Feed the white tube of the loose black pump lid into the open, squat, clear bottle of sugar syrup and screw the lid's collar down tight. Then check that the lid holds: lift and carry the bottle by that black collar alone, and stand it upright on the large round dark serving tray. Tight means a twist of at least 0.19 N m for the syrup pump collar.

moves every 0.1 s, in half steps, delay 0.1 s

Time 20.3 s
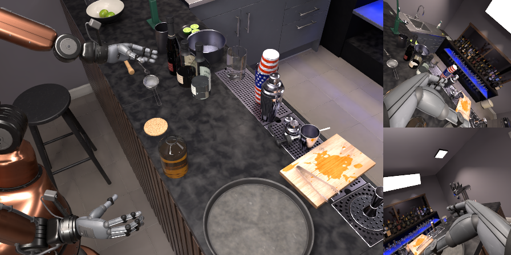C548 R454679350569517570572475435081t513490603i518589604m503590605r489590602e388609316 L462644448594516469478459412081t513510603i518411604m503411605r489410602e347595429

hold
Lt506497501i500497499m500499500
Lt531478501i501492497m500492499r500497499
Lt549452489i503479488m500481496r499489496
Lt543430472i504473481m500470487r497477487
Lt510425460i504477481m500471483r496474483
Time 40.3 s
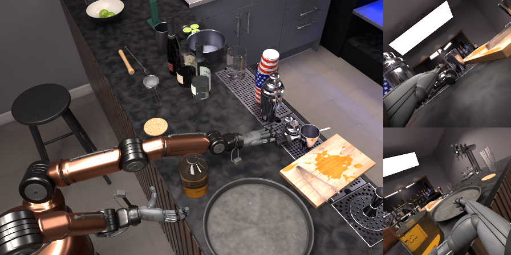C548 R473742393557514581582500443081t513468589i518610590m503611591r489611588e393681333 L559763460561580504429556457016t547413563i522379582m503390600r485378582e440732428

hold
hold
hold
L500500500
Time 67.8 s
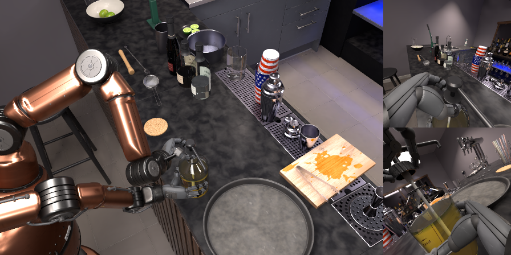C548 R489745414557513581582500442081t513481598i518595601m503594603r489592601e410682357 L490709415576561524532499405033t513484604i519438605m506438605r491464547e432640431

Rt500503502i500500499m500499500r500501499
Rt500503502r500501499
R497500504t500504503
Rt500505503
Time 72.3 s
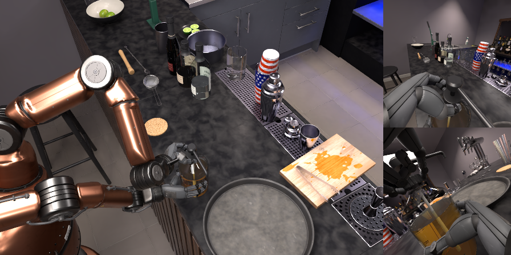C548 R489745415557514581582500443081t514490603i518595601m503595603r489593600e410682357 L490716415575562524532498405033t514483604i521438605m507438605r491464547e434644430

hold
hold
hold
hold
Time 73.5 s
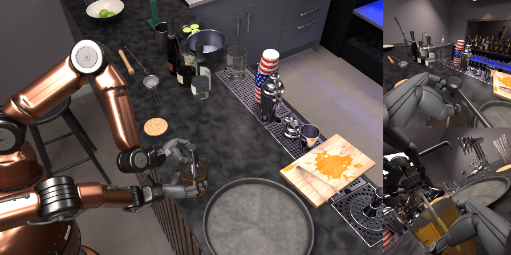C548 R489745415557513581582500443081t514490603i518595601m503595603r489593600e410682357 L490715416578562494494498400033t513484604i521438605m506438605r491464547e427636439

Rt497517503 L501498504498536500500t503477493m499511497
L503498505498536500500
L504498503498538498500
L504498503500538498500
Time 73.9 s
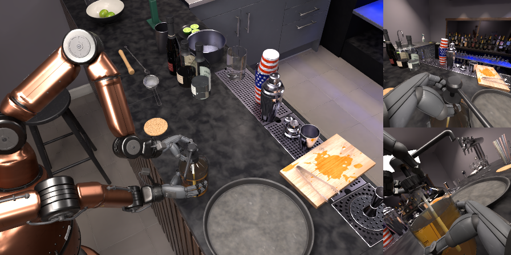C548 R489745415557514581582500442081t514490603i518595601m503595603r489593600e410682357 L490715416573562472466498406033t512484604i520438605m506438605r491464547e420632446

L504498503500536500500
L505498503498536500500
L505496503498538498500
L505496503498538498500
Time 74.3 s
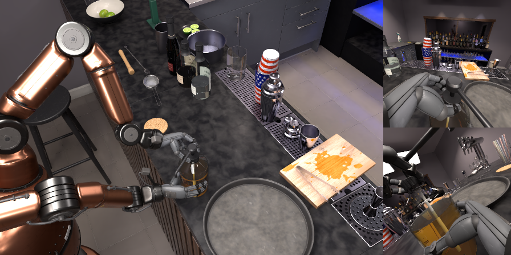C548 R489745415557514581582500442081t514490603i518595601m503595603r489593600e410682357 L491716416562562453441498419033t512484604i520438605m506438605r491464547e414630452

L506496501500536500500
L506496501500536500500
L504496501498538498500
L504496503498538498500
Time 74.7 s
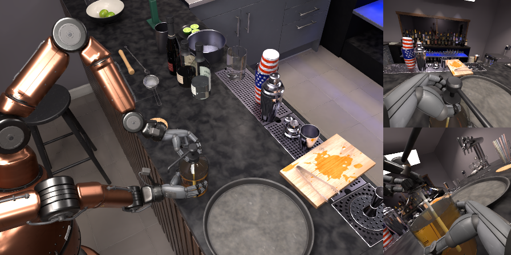C548 R489745415557514581582500442081t514490603i518595601m503595603r489593600e410682357 L491716416547562437421498439033t512484604i520439605m505438605r491464547e409631459

L504496503498536498500
L504496501498536500500t505477494
Rt496517503i500491503m501493501r501498501 L504496501500538500500
L504496501500538498500
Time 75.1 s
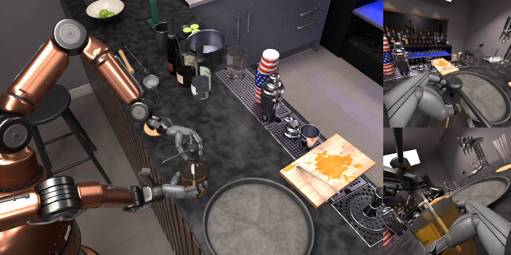C548 R489745415557514581582500442081t514490603i518595601m503595603r489593600e410682357 L491716415527562426407497464033t512484604i520439605m505438605r491464547e403641470

L504496501498536498500
L504496501498536498500e482626531
L504494499498538500500
L505494495498538500500
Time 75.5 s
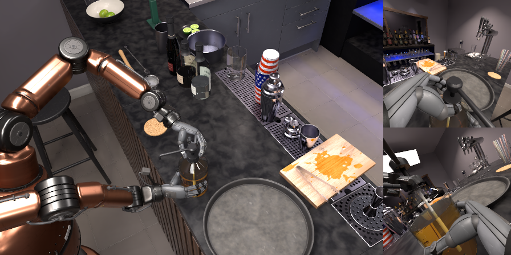C548 R489745415557514581582500442081t513490603i518595601m504595603r490593601e410682357 L491716416506562422400498491033t513484604i520439605m505439605r491464547e396666481

R500500498 L503496495498538500500
L503496496498538500500
L503496495498538500500
L503496495498538500500
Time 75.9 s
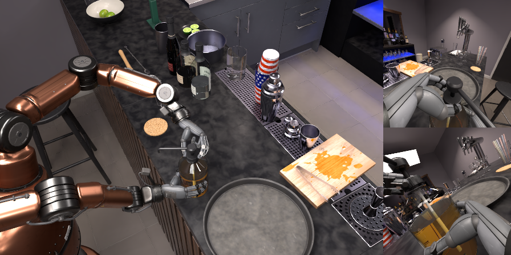C548 R489745415557514581582500442081t513490603i518595601m504595603r490594601e410682357 L491716416484562423402498519033t513484604i520439605m505439605r491464547e401681478

L503496495498538500500
Rt499517503m500493501r500497501 L503496495500538500500
L501496494500538500500
L499496494500534500500
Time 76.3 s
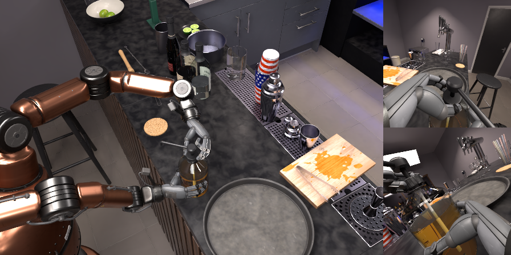C548 R489745415557514581582500442081t513490603i518595601m504595603r490593601e410682357 L492716416463562431411498546033t513484604i520439605m505439605r491464547e412685470

L499496494500522500500
Lt503476494i498511498m500509498
hold
hold
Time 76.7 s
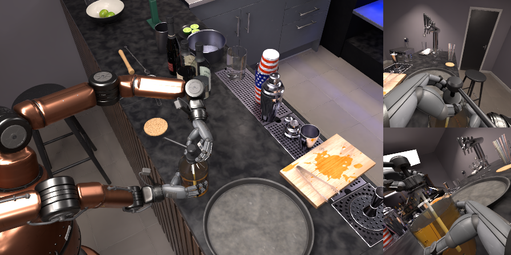C548 R489745415557513581582500442081t513490603i518595601m504594603r490593601e410682357 L492716416452561438420498560033t513484604i520439605m505439605r491464547e419685463

L498498500500500500500
hold
hold
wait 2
Rt500517504m499493502r499497501
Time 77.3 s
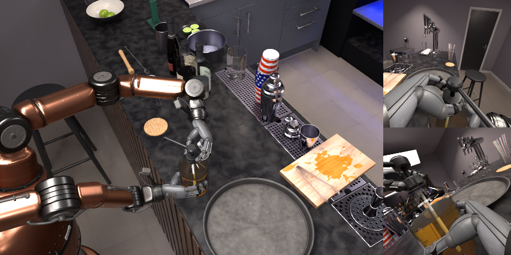C548 R489745415557513581582500442081t513490603i518595601m504595603r490593601e410682357 L492716416452561438420499560033t513484605i519438605m505438605r491464547e419685463

hold
hold
Lt501484496i499509498m500507498
Lt500495499i500503499m500502499
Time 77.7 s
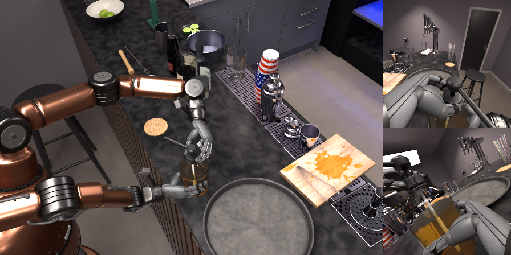C548 R489745415557514581582500443081t514489603i518595601m504595603r489593601e410682357 L492716416452562438420499560033t513483605i519438605m505438605r491464547e419685463

Lt500501500i500499500m500499500
Lt500503500i500497500m500497500
Lt501506500i500495500m500495500
Lt501518500i500482500m500482500r500501504
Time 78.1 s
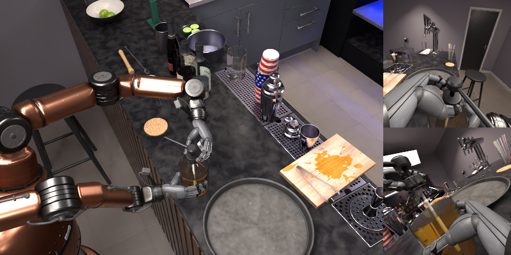C548 R489745415557514581582499443081t514489603i518595601m503595604r489593601e410682357 L492716416452561438420498560038t512486604i519435605m505435605r491464547e419685463

Lt500515500i500486500m500486500
Lt500509500i500492500m500491500r500500505
Lr500501505
hold
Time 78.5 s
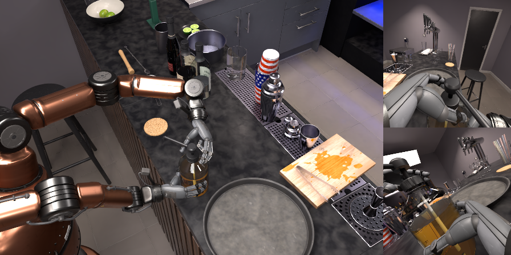C548 R489745415557514581582499443081t514490603i518595601m503595604r489593601e410682357 L492716416452561438420498560067t513501605i519421606m505421605r491465551e419685463

Lr500501503
hold
hold
hold
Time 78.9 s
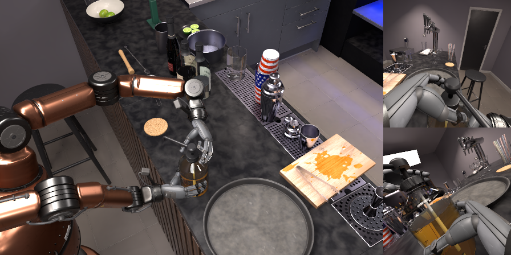C548 R489745415557514581582499443081t514490603i518594601m503594604r489593601e410682357 L492716416452561438420498560067t513500605i519422606m505421605r491466555e419685463

hold
hold
Rt500518503i499491503m500493501r501498501 L502502498502500500500
hold
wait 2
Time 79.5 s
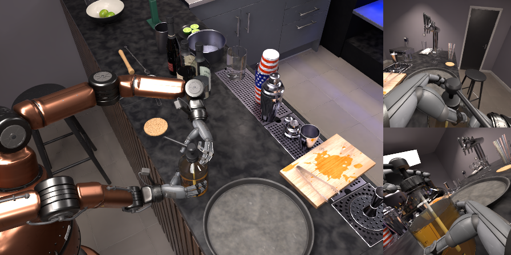C548 R489745415557514581582500443081t514490603i518594601m503594604r490593601e410682357 L492716416452562438420498560067t513500605i519422606m505421605r491466555e420685463

Rr500497501 L502498502
L516494522
L531490539
L531478539
L525462529
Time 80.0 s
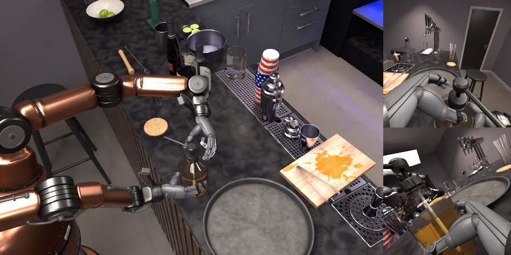C548 R489745415557514581582500443081t513490603i518594601m503594604r490592601e410682357 L495715420452562438420498560067t513500605i519422606m505421605r491466555e424683458

L514440519
L505426507504500503500
L500434500511496508500
L497450495517492516500
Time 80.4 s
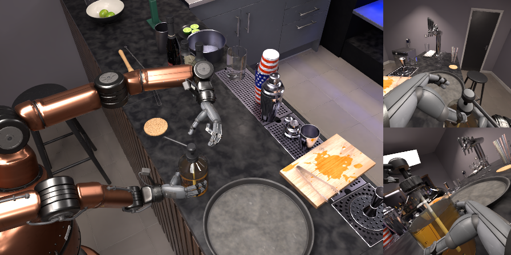C548 R489745415557514581582500443081t513490603i518593602m503593604r490592601e410682357 L499702425451562438420497560067t513500605i519422606m505421605r491466555e429676452

L497470493528488522500
L498488491537484528500
L496496489541480529500
L496496489542478527500e499460496
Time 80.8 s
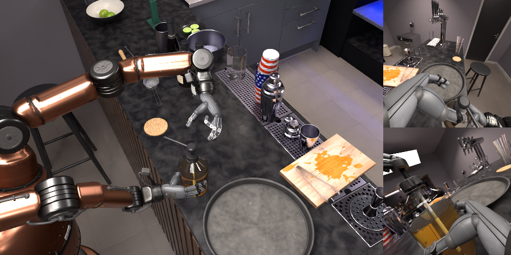C548 R489745415557514581582500443081t513490603i518593602m503593604r490592601e410682357 L498696424447566447417472549067t513500605i519422606m505421605r491466555e428666454

L496496491542478525500
Rt501518504i499493502r500498500 L496496489543476521500
L496496489544472517500
L494496489544470513500
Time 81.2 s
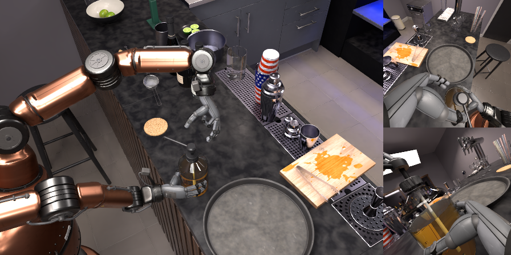C548 R489745415557514581582500443081t513490603i518593602m503593604r490592601e410682357 L497695422443571459418446520067t513500605i519422606m505421605r491466555e428656452

Rr500501500 L494496491545468509500
L494494489544468507500
L494494489540468502500
Rr500496501 L494496489539466498500e494460480
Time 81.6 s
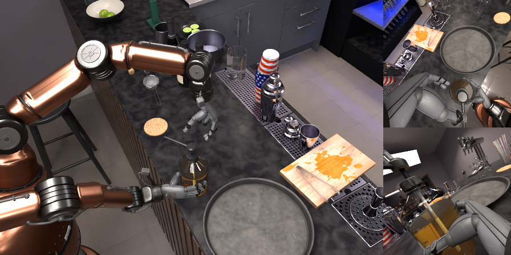C548 R489745415557514581582500443081t514490603i518594601m503594604r490593601e410682357 L496695421446579470423440481067t513500605i519422606m505421605r491466555e427645448

L492496488538466491500e491462484
L490496488537466489500
L490496490536464485500
L490494488533464478500
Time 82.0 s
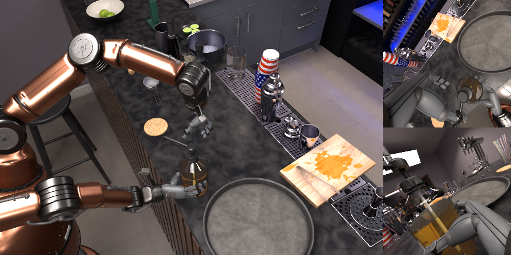C548 R489745415557514581582499443081t514490603i518594601m503594604r490592601e410682357 L494694419457589481429455446067t513500605i519422606m505421605r491466555e425636443

L489494485530464473500
L488496487526464471500
L488496487521466467500e489476485
L488496487515470468500e492482490
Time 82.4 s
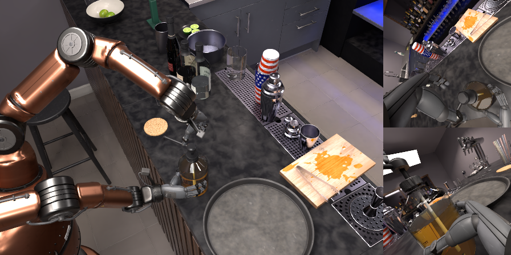C548 R489745415557514581582499443081t514490603i518593601m503594604r489592601e410682357 L493694417480598494442483421067t513500605i519422606m505421605r491466555e422628438

L491496492511478476500
L495498495506486483500
hold
L500500498500498498500
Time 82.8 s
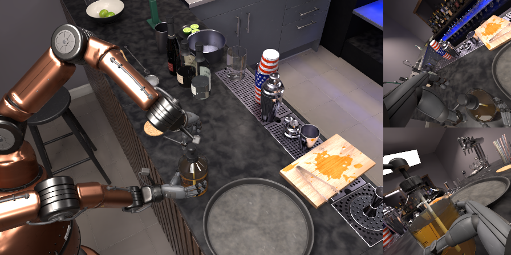C548 R489745415557514581582499443081t514490603i518593601m503594604r489592601e410682357 L491693415500600500454500411067t513500605i519422606m505421605r491466555e420624436

hold
hold
Li501499500
Lt500502500i500497500m500499500r500501504
Lt500506499i499493499m499495500r500499521
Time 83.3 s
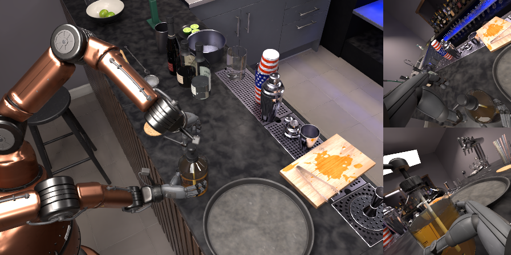C548 R489745415557514581582499443081t514490603i518593601m503594604r489592601e410682357 L491693415501600500455500411067t513500605i519421606m505421605r491466555e420624436

Lt500509499i498491499m498491500r498477543
Lt500508499i498493499m498491500r498454542
Li499496499r497446524
Lr500467506
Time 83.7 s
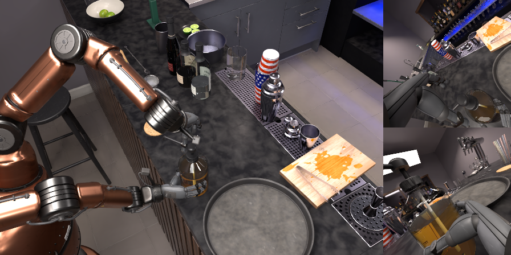C548 R489745415557514581582499443081t514490603i518593601m503594604r489592601e410682357 L491693415501600500455500411081t513509604i518412605m504413606r490448597e420624436

Lr500483498
Lr501493499
L500516500t500491501i500511501m500511500r500509499
L502544500r500511500
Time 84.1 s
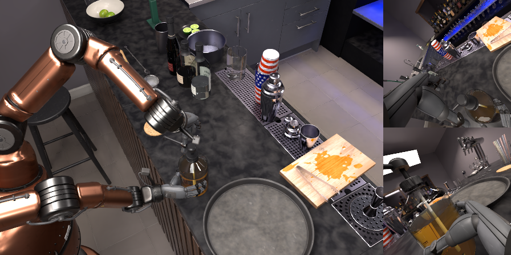C548 R489745415557514581582499443081t514490603i518593601m503594604r489592601e410682357 L491693415501600500455500411081t513510603i518413605m503411605r489412602e420624436

L502560502i500509500m500511500
L502562500t499495500i500501499m500504500
L500558500t500496501i500499500m500501500
L500556500t500488501i500505501m500503500e520532504
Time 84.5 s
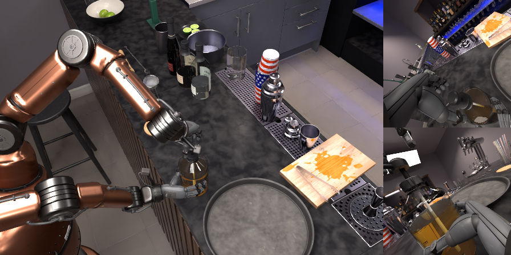C548 R489745415557514581582499443081t514490603i518593601m503594604r489592601e410682357 L492704415500600500455500411065t513501604i518424606m503423606r489423602e424629436

L500544500502500500500t500495500i500503500m500501499
L500530500t500488500i500507500m500504500
L500516498t501482498i500510499m500506499
Lt500506499i500496499m500499500
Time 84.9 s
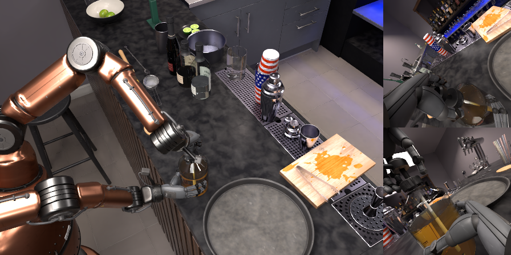C548 R489745415557514581582499443081t514490603i518593601m503594604r489592601e410682357 L492714416500600500455501411053t513492605i518427606m503425605r489423602e427634437

hold
Lt499515500i500492500
hold
Lt500502500
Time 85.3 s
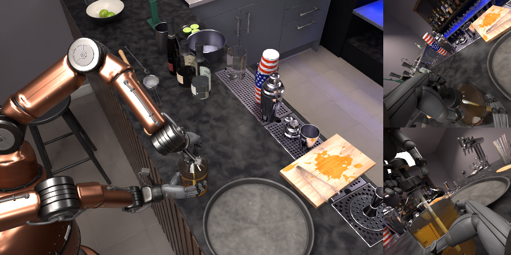C548 R489745415557514581582499443081t514490603i518593601m503594604r489592601e410682357 L492715416500600500455501411059t513496604i518424605m503424605r489423602e427635437

L500500500t500495500i500505500m500505500r500505500
L498502502t500495500
Lt500495500i500505500m500505500
L498500502t500499500i500501500m500501500r500503500
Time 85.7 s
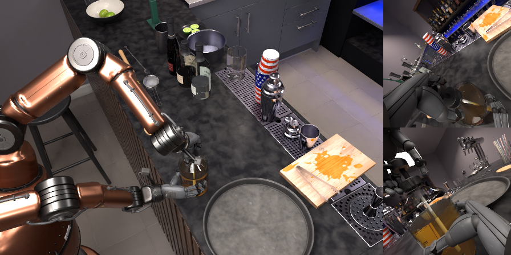C548 R489745415557514581582499443081t514490603i518593601m503594604r489592601e410682357 L491715416500600500455501411054t513494605i518428605m503428605r489427602e427635437

L500500500t500491500i500505500m500502500
Lt500497500i500502500m500501500r500502500
Lt501489499i500507500m500504500
Lt500503500i500499500m500501500
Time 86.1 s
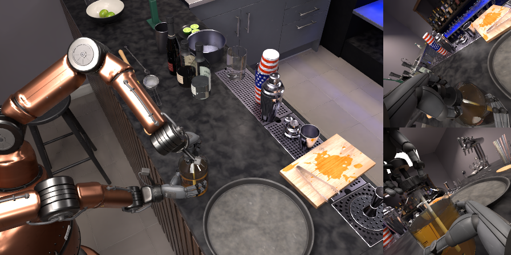C548 R489745415557514581582499443081t514490603i518593601m503594604r489592601e410682357 L491716416500600500455501411045t513489605i517432605m503430605r489429602e427635437

Rt501520503i499494502m499494501r501498501
Lt500497500i500505500m500505500r500505500
Lt500496500i500505500m500505500
Li500505500m500505500r500505500
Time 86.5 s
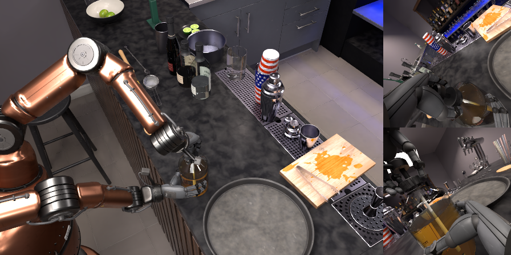C548 R489745415557514581582499443081t514491603i518594601m503594604r490592601e410682357 L491716416500600500455501411041t513487605i517434605m503434605r489432602e427635437

Ri499493502r500496501 Lt500496500i500500499m500505500r500505500
Lt500496500m500502500r500505500
Lt500501500i500501500m499500500r500506500
Lt501484497i500510499m500505499
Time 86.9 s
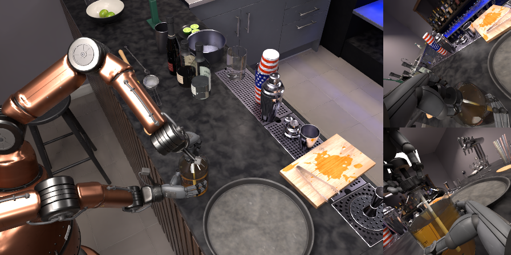C548 R489745415557514581582499443081t514491603i518593601m503593604r490592601e410682357 L491716416500600500455501411036t513484605i518435605m503436605r489438602e427635437

Lt503467488i499521496m500511497
Lt505455476i499528490m501516494
Lt505459479i499527491m501515495
Lt503465484i500525492r500503500
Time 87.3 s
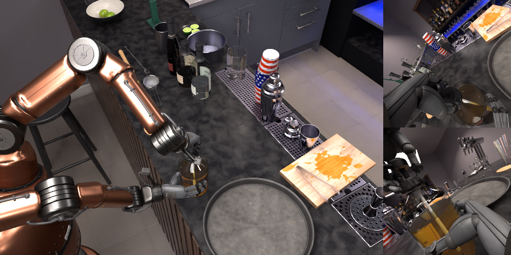C548 R489745415557514581582499443081t514490603i518593601m503593604r490592601e410682357 L491716416500600500455501411031t513480604i517437605m503436605r489441602e427635437

Lt502469488i500523494m501514496
Rt500519503m500494501r500498501 Lt502469487
Lt502468487
hold
L500498502500508500500
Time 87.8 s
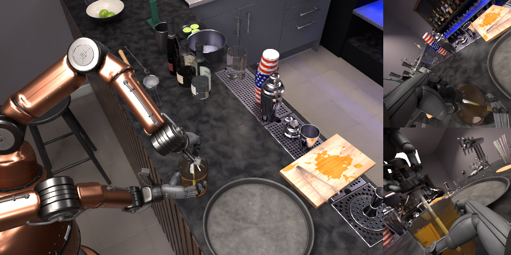C548 R489745415557514581582499443081t514491603i518593601m503593604r490592601e410682357 L491716416500600500455501411032t513481604i518437605m503437605r489444602e427635437

Rr500496501 L500498502500522500500t503463483i499524492m501515495
L500498502500534500500t504459480i499527491m501516495
L499498504498538500500t504456476i499529489m501517494
L500498502498538500500
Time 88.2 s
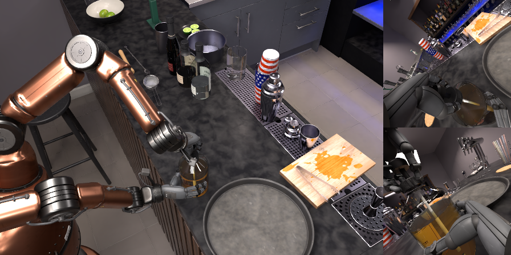C548 R489745415557514581582499443081t514491603i518593601m503593604r490592601e410682357 L491716415500600501442501418031t514481604i518437605m504437605r489444602e425633439

L498498502500538500500m500517494
L497498504500538498500i502530489e478492526
L499498504500538498500
L497498504500538500500
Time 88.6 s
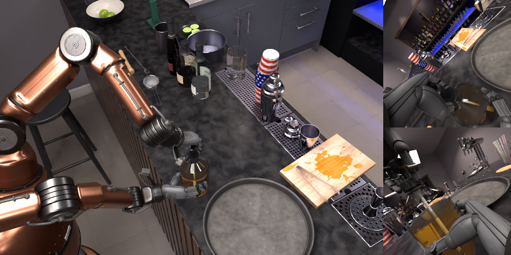C548 R489745415557514581582499442081t513491603i518593601m503594604r490592601e410682357 L491716415501600500422501438031t515481604i514437605m502438605r489444602e421630443

L497498504498538500500
L497498504498538500500t499457476
L497498504500540500500
L497498504500540500500
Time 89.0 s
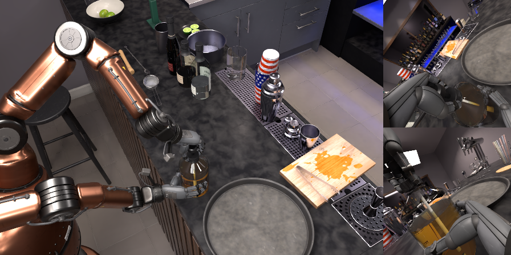C548 R489745415557514581582499442081t513491603i518594601m503594603r490592601e410682357 L491716415501600500407500463030t517480604i513437605m501438605r489444602e417628448

L497498504500538500500
L499496504500538500500t499457477i504531489
L499496504498538498500
L499498504498538498500
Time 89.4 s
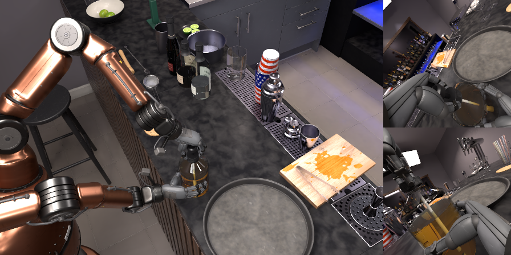C548 R489745415557513581582499442081t513491603i518594601m503594603r490592601e410682357 L491716416500600500400500491031t515481604i513437605m501438605r489444602e413627451

L497498504500538500500t499457477
L497498504500538500500
L499498504500538500500
L499498504500538500500m502519493
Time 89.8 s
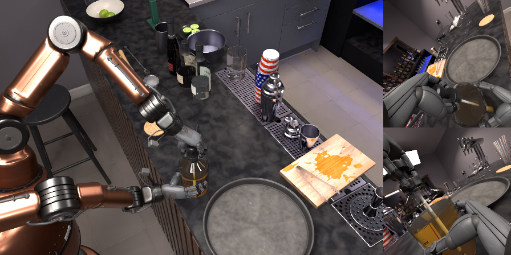C548 R489745415557514581582499442081t513491603i518594601m503594603r490592601e410682357 L490716415500600499402500520031t511480604i514437605m502437605r489444602e411627453

L499498504500538500500
L499498506500540500500r501507498
L499498506498540500500
L499496504498532500500
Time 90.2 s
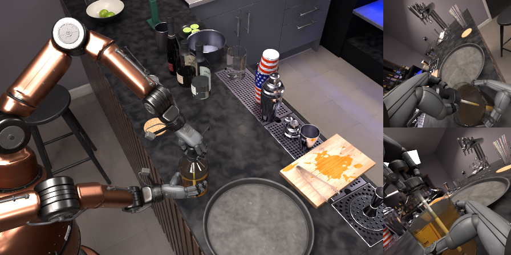C548 R489745415557514581582499443081t514491603i518594601m503594603r490592601e410682357 L490716416500600500412500547031t509480604i515437605m502436605r489443603e410635461

Lt506457477r500503499
hold
L500496502
hold
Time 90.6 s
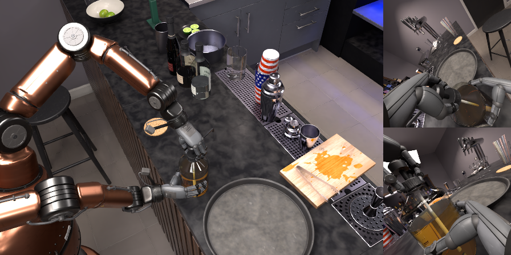C548 R489745415557514581582499442081t514491603i518594601m503594603r490592601e410682357 L490716416500600499419500559031t509480604i515437605m502436605r489444602e409642466

L501496504500506498500
L500496502500514498500
L500496502500520500500
L500496502500524500500
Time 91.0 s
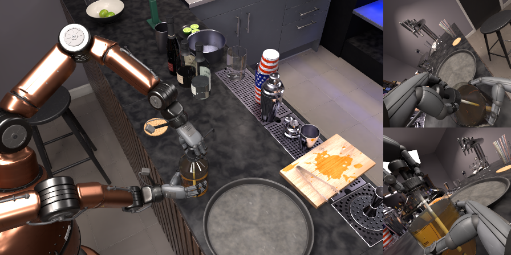C548 R489745415557514581582499442081t514491603i518594601m503594603r490592601e410682357 L490716416500600499422501563031t510480604i515437605m502437605r489444602e409644467

L499496504500526500500
L499496504500524500500e504542513
L499498504500524500500
L499498504500526500500i503531488r500501500
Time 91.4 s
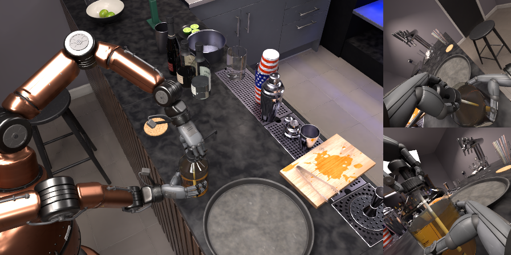C548 R489745415557514581582499442081t513491603i518594601m503594603r490592601e410682357 L490716416500600499434500575031t512480604i514437605m501437605r489445602e410652470

L498498502500522500500
L498496502500516500500
L500498502500512500500i504533487r500498500
L500498502500510500500
